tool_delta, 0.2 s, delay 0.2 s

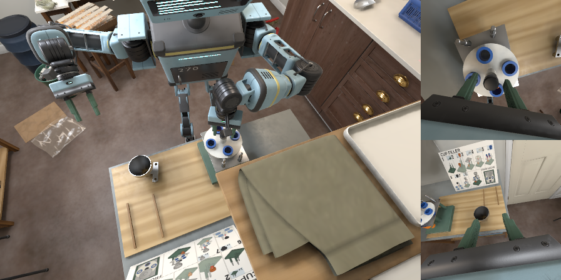R -413 563 389, 30 66 -69, -91 0 -41, 50. L 48 675 381, 0 100 -7, -98 2 19, 56. Base. Camera 900, 0 89 46, 100 0 0

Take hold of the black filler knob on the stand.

R500500500 L500500501502494434490
